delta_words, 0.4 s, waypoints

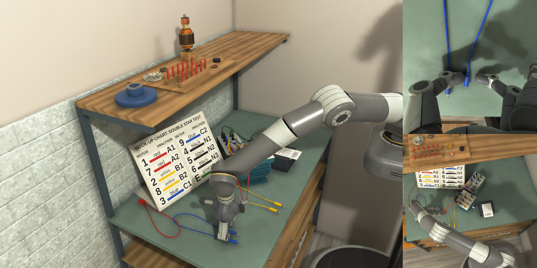R 52 902 840, 6 99 8, 38 -10 92, 19, tips 0 -23 158, 30 125 157, 0 20 160, -30 134 148. Base. Camera 910, -3 49 87, 100 6 0

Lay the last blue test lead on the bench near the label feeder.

R right 3 down 10 near 23 tipnear 2 cw 4 tipleft 2 open 1t500500501i500500500m500500500r500446535
